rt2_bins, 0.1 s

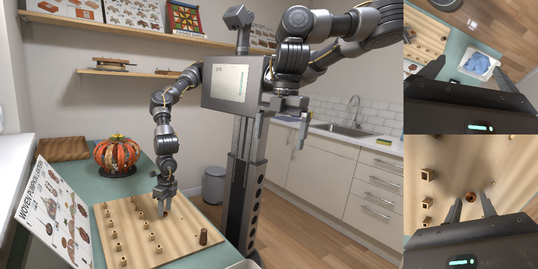R 492 18 39, 0 0 -100, -95 -32 0, 42. L 432 430 442, 0 0 -100, 0 100 0, 110. Base. Camera 1007 701 598, -69 -67 -25, -71 70 7

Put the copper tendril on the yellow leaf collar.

0 128 128 126 128 128 128 157 128 128 128 128 128 128 0 128 128 128
